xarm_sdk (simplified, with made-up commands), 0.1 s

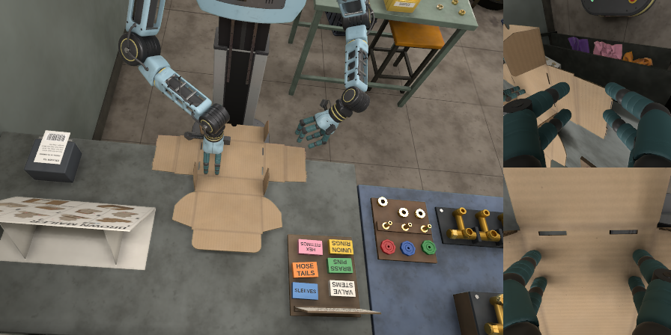R 378 -64 16, 0 0 -100, -100 -1 0, 105, tips 19 -61 132, 19 60 132, -19 61 132, -19 -60 132. L 295 251 55, 21 -53 -82, -1 84 -54, 40, tips 19 28 131, 19 -28 131, -19 -28 131, -19 28 131. Base. Camera 946 -26 1062, -45 8 -89, -5 99 12
right.set_servo_cartesian([378.0, -64.1, 15.6, -180.0, 0.1, -89.6])
right.set_gripper_position(798)
right.move_thumb(18.5, -60.7, 131.7)
right.move_index(18.6, 60.4, 131.6)
right.move_middle(-18.6, 60.6, 131.7)
right.move_ring(-18.6, -59.8, 131.7)
left.set_servo_cartesian([295.1, 250.5, 55.0, -146.6, 9.9, -173.1])
left.set_gripper_position(301)
left.move_thumb(18.8, 28.0, 130.8)
left.move_index(18.6, -27.7, 131.2)
left.move_middle(-18.6, -27.5, 130.8)
left.move_ring(-18.6, 28.1, 130.8)
base.move(0.0, 0.0, 0.0)

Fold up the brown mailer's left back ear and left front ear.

right.set_servo_cartesian([377.5, -64.5, 11.3, -180.3, 0.0, -89.9])
right.set_gripper_position(801)
right.move_thumb(18.7, -61.1, 131.6)
right.move_index(18.6, 59.9, 132.2)
right.move_middle(-18.6, 60.8, 131.7)
right.move_ring(-18.6, -59.8, 132.1)
left.set_servo_cartesian([294.7, 250.8, 5.1, -147.1, 10.0, -172.9])
left.set_gripper_position(299)
left.move_thumb(19.1, 28.2, 130.4)
left.move_index(18.6, -28.0, 130.8)
left.move_middle(-18.6, -27.6, 130.9)
left.move_ring(-18.6, 27.8, 130.8)
base.move(0.0, 0.1, 0.0)
